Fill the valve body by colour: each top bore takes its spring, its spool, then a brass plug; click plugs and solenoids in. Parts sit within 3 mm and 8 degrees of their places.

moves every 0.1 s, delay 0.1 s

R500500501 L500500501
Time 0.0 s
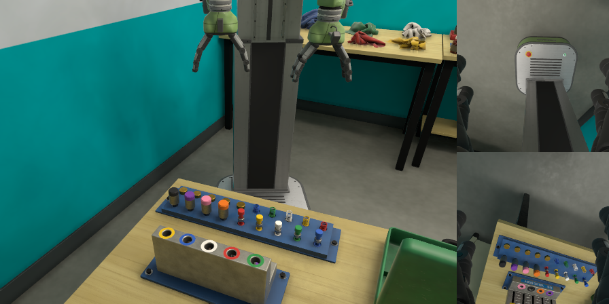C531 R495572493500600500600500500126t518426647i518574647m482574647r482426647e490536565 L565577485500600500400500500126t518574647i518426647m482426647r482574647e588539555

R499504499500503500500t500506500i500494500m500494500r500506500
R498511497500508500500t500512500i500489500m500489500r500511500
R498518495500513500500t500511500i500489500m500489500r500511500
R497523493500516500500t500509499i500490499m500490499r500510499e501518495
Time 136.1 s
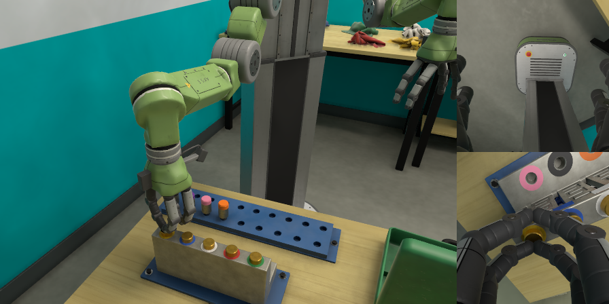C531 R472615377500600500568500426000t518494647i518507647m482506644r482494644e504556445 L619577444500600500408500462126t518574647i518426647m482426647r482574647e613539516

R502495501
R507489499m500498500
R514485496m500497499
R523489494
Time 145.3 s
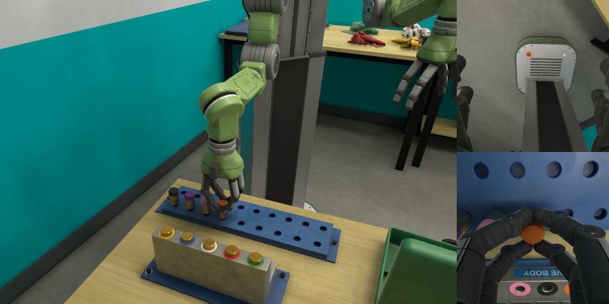C531 R496631411500600500593500463000t518493647i518507647m482508647r482492647e522566483 L619577443500600500408500462126t518574647i518426647m482426647r482574647e613539516

R500496501t500519490i500473485m500475486r500525486
R500492500t500524487i500467479m500469480r500531481
R500482500m500470481
R501471497
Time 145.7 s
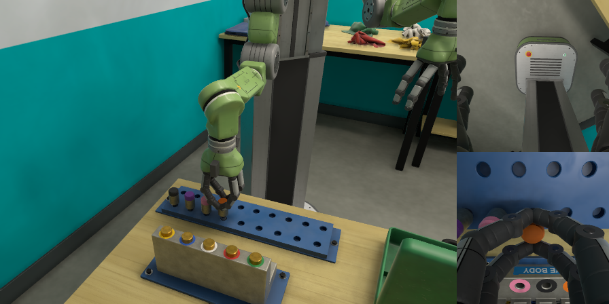C531 R496630410500600500593500464000t519495646i518505646m482505646r482495645e522566483 L619577443500600500408500462126t518574647i518426647m482426647r482574647e613539516

R503468481t500519489i500471482m500473484r500526484
R505472464t500521487i500468479m500471481r500529481
R506482451
R507492445
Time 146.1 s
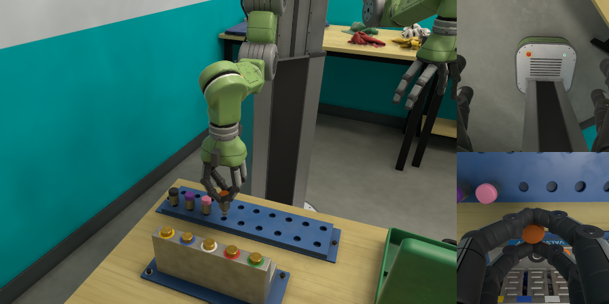C531 R497617400500600500593500464000t519496646i518505646m482505646r482495645e519565476 L619577443500600500408500462126t518574647i518426647m482426647r482574647e613539516

R507497444
R507500448
R505508464
R502515483
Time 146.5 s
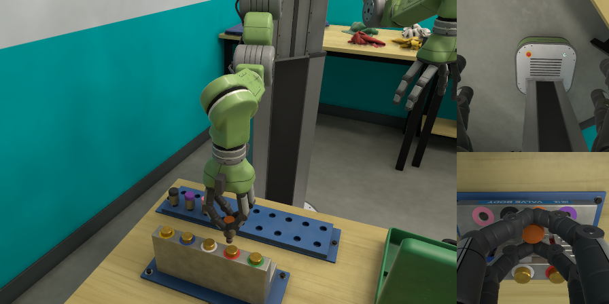C531 R500617377500600501593500464000t519496646i518505646m482505646r482495645e516561454 L619577443500600500408500462126t518574647i518426647m482426647r482574647e613539516

R501512497
hold
hold
R500499501
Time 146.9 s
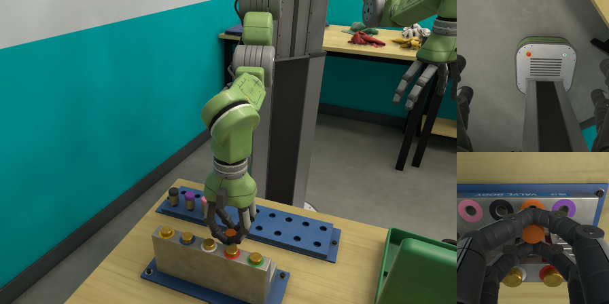C531 R500621375500600500593500464000t519496646i518505646m482505646r482495645e515560451 L619577443500600500408500462126t518574647i518426647m482426647r482574647e613539516

hold
R500502500
R499505501
R499508501
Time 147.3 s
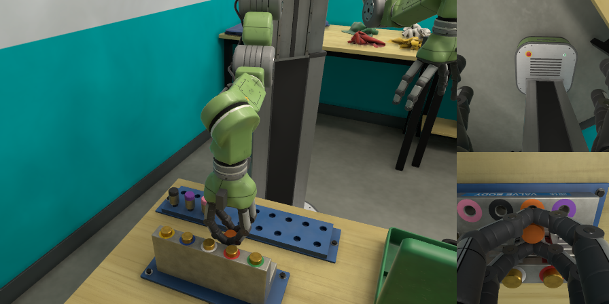C531 R500622375500600500593500464000t519496646i518505646m482505646r482495645e515560451 L619577443500600500408500462126t518574647i518426647m482426647r482574647e613539516

R500510501
R500511501
R501509501
R500505501
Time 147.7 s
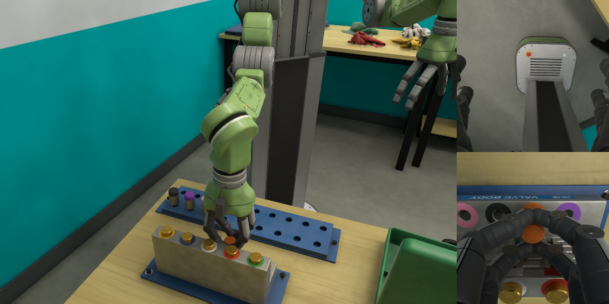C531 R500626375500600500593500464000t519496646i518505646m482505646r482495645e515560450 L619577443500600500408500462126t518574647i518426647m482426647r482574647e613539516

hold
hold
hold
Rt499518489i500472482m500474484r500526484
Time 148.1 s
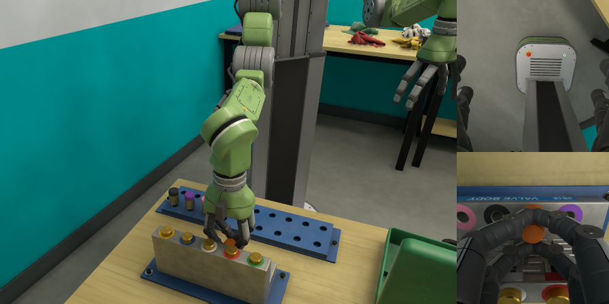C531 R500628375500600500593500464000t519496646i518505646m482505646r482495645e515560450 L619577443500600500408500462126t518574647i518426647m482426647r482574647e613539516

R500498501t499507495i500486492m500488493r500512493
R501497501t499493500i500505499m500506500r500495500
R500495501t500488501i500512500m500512501r500488501
R500486503
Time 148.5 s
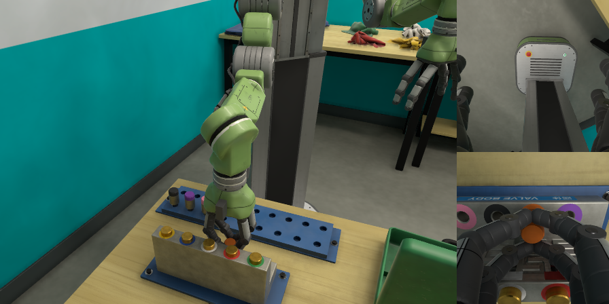C531 R500628375500600500593500464000t518493646i518506646m482506645r482494645e515560450 L619577443500600500408500462126t518574647i518426647m482426647r482574647e613539516

R498478508i500509501
R492479523500501500500t500498500i500504501
R486486539i500501500
R483490548500502500500
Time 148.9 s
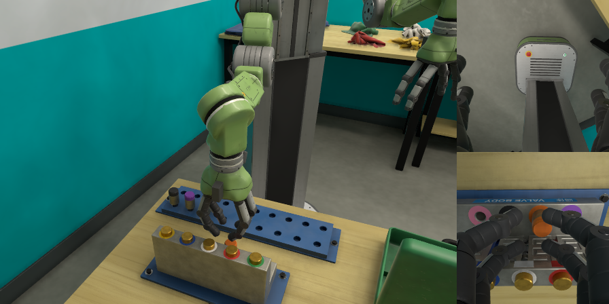C531 R498620381500600500593500464018t519483647i518517647m482517647r482483646e515561454 L619577443500600500408500462126t518574647i518426647m482426647r482574647e613539516

R482491550
R483492550501501500500
R483494549501501501500
R484502547501501501500
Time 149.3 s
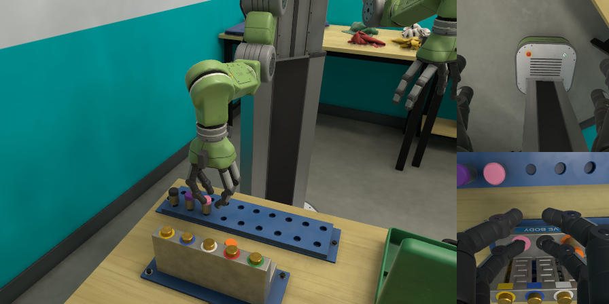C531 R491617398501600499593499462018t519483647i518517646m482517647r482483646e517564471 L619577443500600500408500462126t518574647i518426647m482426647r482574647e613539516

R485513542501501500500
R490525527501501500500
R496532511
R500530502
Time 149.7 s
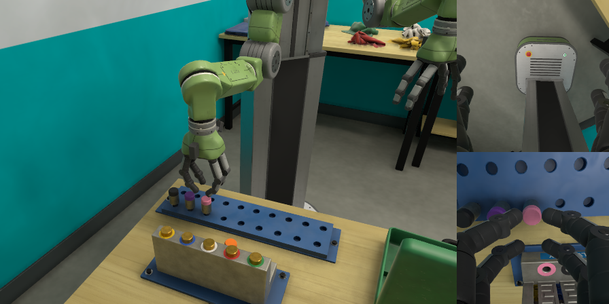C531 R486623415500600499592499461018t519483647i518517646m482517647r482483646e521565482 L619577443500600500408500462126t518574647i518426647m482426647r482574647e613539516

R500522500
R500511501
hold
hold
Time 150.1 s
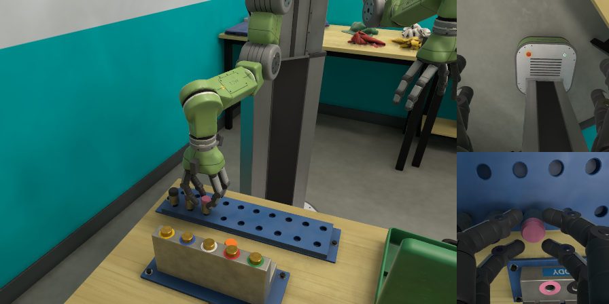C531 R485631415500600500592500461018t519483647i518517646m482517647r482483646e522566483 L619577443500600500408500462126t518574647i518426647m482426647r482574647e613539516

R501499501
Rt500503500i500498500m500497500r500502500
Rt500505500i500496500m500495500r500505500
R500501500500499500500t500505500m500495500
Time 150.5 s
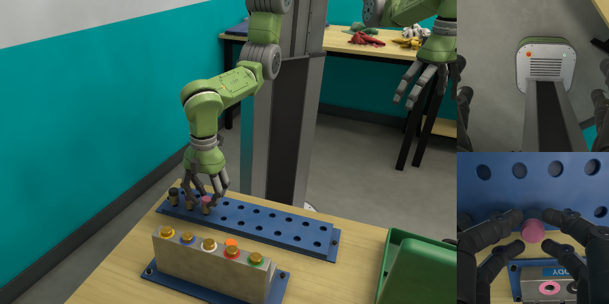C531 R486631415500600500592500461016t519484647i518516646m482516647r482484646e522566483 L619577443500600500408500462126t518574647i518426647m482426647r482574647e613539516

Rt500505500i500496500m500495500r500505500
R500500501500499500500t500505500i500496500m500495500r500505500
R500499501500498500500t500505500i500496500m500495500r500505500
Rt500505500i500496500m500494500r500505500
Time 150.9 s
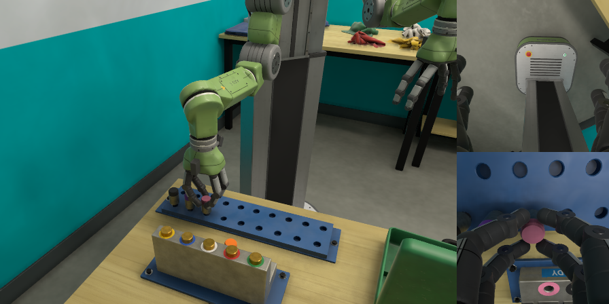C531 R486631415500600500592500462006t519490647i518512646m482511647r482489647e522566483 L619577443500600500408500462126t518574647i518426647m482426647r482574647e613539516

R501499501500499500500t500504500i500496500m500495500r500505500
R501499501500499500500i500496500r500504500
R500499501i500495500
R500498501t500509496i500488495m500486494r500513494
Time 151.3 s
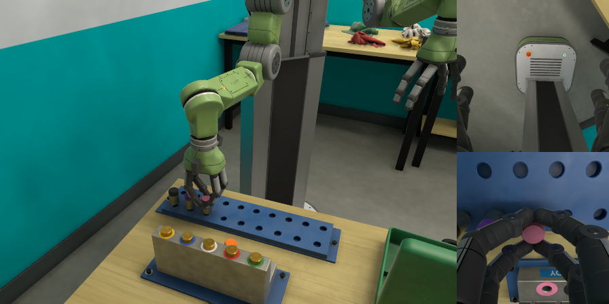C531 R486631415500600500593500464000t519494647i518508647m482507648r482493647e522566483 L619577443500600500408500462126t518574647i518426647m482426647r482574647e613539516

R500496501t500516492i500479489m500477487r500522488
R500493500t500519489i500476485m500473483r500526484
R500483500i500475485r500526484
R499473497t499520488i500472483m500470481r500529482
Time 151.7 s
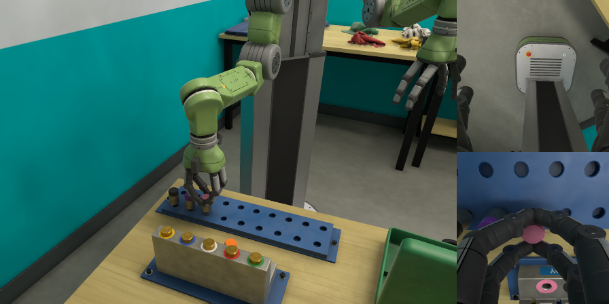C531 R486629415500600500593500464000t519496646i518506646m482505647r482494646e522566483 L619577443500600500408500462126t518574647i518426647m482426647r482574647e613539516

R496468485t499522487i500470481m500468479r500532480
R494470470
R491480457r500531480
R490491451t500521487
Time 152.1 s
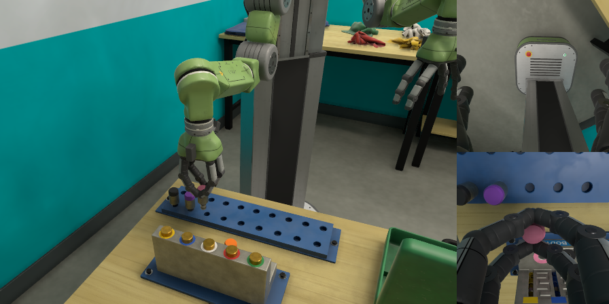C531 R484617406500600500593500464000t519496646i518506646m482505647r482495646e519565477 L619577443500600500408500462126t518574647i518426647m482426647r482574647e613539516

R489498449
R490501452
R493508469
R497514487
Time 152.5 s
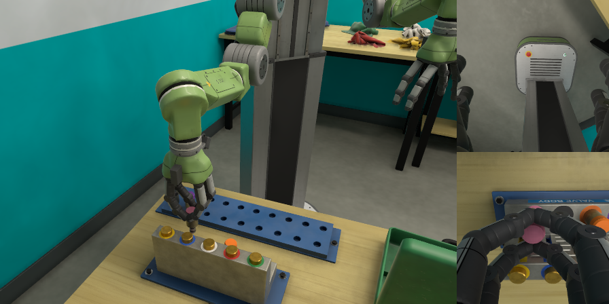C531 R479618385500600501593500464000t519497646i518506646m482504647r482495646e510561457 L619577443500600500408500462126t518574647i518426647m482426647r482574647e613539516

R500511499
R501503501
hold
hold
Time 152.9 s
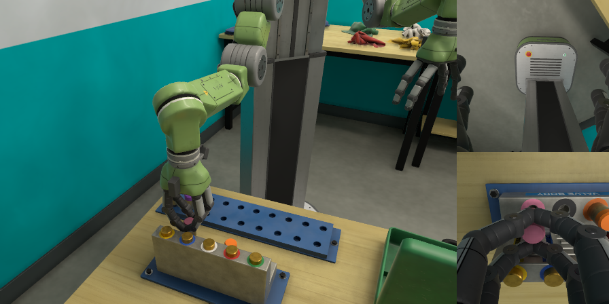C531 R479621384500600500593500464000t519497646i518506646m482504647r482495646e509560454 L619577443500600500408500462126t518574647i518426647m482426647r482574647e613539516

R500502501
R500505501
R500508501
R500510502
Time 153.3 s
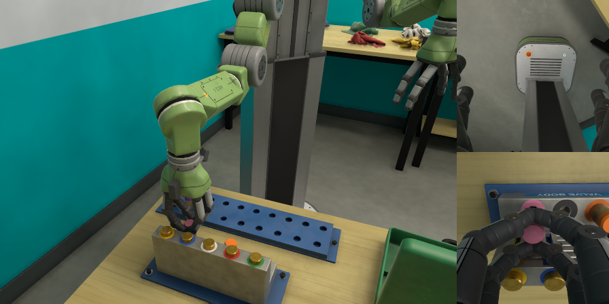C531 R479623384500600500593500464000t519497646i518506646m482504647r482495646e509560454 L619577443500600500408500462126t518574647i518426647m482426647r482574647e613539516

R501511502
R501509501
R501505501
R500501501
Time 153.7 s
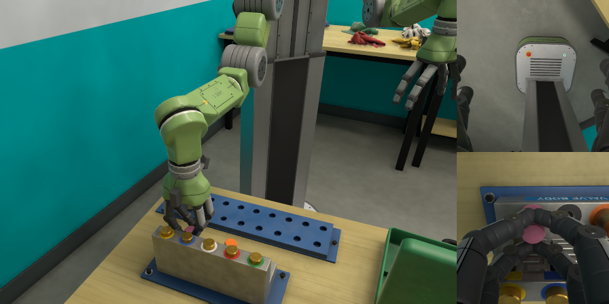C531 R479628384500600500593500464000t519497646i518506646m482504647r482495646e509561454 L619577443500600500408500462126t518574647i518426647m482426647r482574647e613539516

hold
hold
Rm500469479
Rt499514491i500479487m500478486r500522486
R500497501t499499498i500496496m500497496r500503496
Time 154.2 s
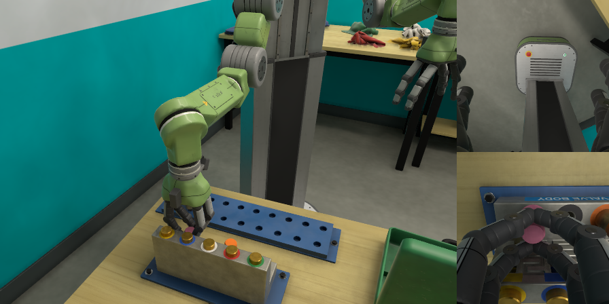C531 R479628384500600500593500464000t519497646i518506646m482505647r482495646e509561454 L619577443500600500408500462126t518574647i518426647m482426647r482574647e613539516

R500494502t500488500i500509500m500511500r500490500
R500485504t500488501i500511501m500512501r500489501
R500476510m500510501
R498477527500501500500
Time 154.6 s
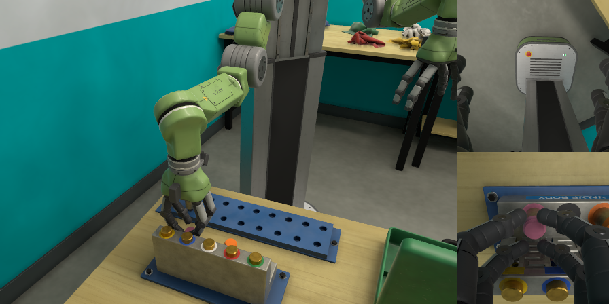C531 R479624384500600500593500464013t519485646i518514646m482514646r482486646e509561455 L619577443500600500408500462126t518574647i518426647m482426647r482574647e613539516

R495484545
R494489554500502500500
R494491555
R495497555501502500500
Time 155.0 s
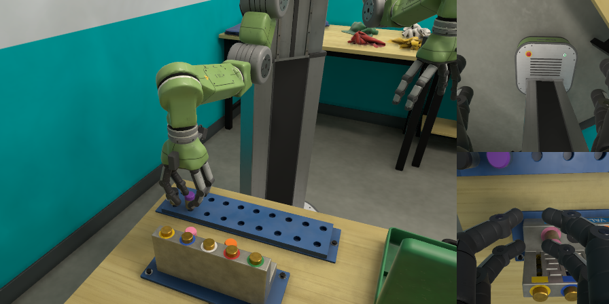C531 R477617402500600499592500462018t519483647i518517646m482517646r482484647e513563467 L619577443500600500408500462126t518574647i518426647m482426647r482574647e613539516

R495506550
R497522533
R499534515
R500533505
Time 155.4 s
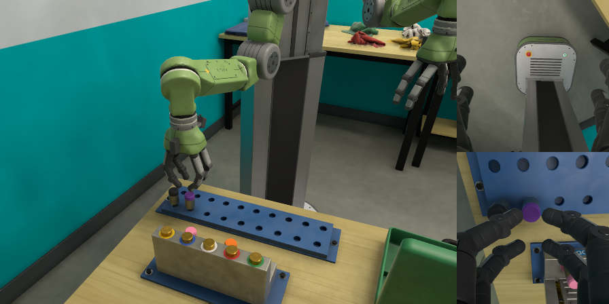C531 R475622419500600500592500461018t519483647i518517646m482517646r482484647e520565480 L619577443500600500408500462126t518574647i518426647m482426647r482574647e613539516

R500524501
R500512500
R500503501
hold
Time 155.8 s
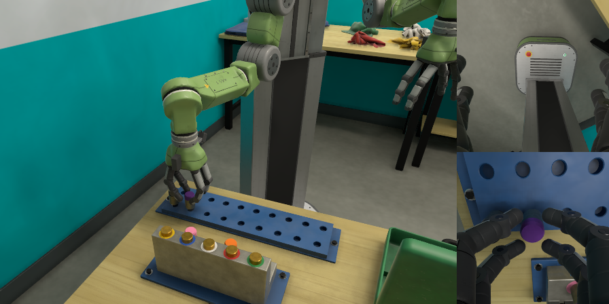C531 R475631419500600500592500461018t519483647i518517646m482517646r482484647e520566481 L619577443500600500408500462126t518574647i518426647m482426647r482574647e613539516

hold
R501500502t500503500i500498500m500498500r500503500
R500501501500499500500t500505500i500495500m500495500r500505500
R500500501t500505500r500505500
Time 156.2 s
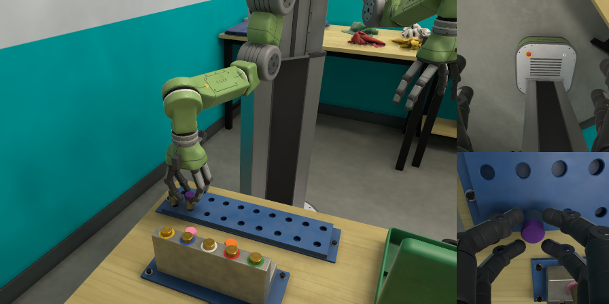C531 R475631419500600500592500461015t519485647i518516646m482516646r482485647e521566481 L619577443500600500408500462126t518574647i518426647m482426647r482574647e613539516

R500499501500499500500t500505500i500495500m500495500r500505500
R501499501500499500500t500505500i500495500m500495500r500505500
R500500501500498500500t500505500i500495500m500495500r500505500
R500500501t500505500i500495500m500495500r500505500
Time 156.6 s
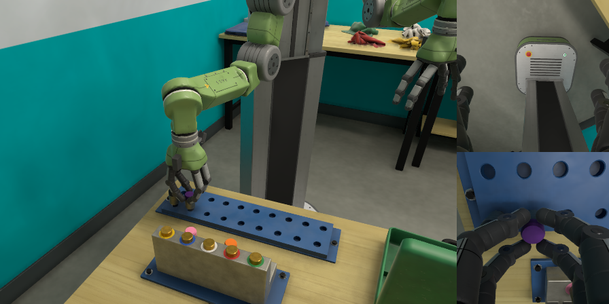C531 R475631419500600500593500462003t519491647i518510647m482510647r482491647e521566481 L619577443500600500408500462126t518574647i518426647m482426647r482574647e613539516

Ri500495500m500495500r500505500
R501499501500499500500t500505498i500493497m500493497r500508497
R501498501t500514493i500480490m500480490r500520489
R500496501t500522488i500470482m500470482r500530481
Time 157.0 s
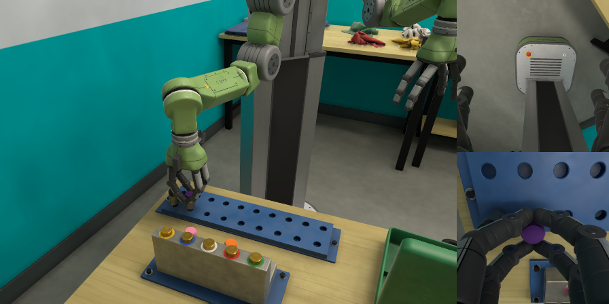C531 R475631419500600500593500464000t519494647i518507647m482507647r482494647e520566481 L619577443500600500408500462126t518574647i518426647m482426647r482574647e613539516

R500492501t500523486i500469480m500469480r500532479
R500481501r500531480
R501469499
R508461490t499521487
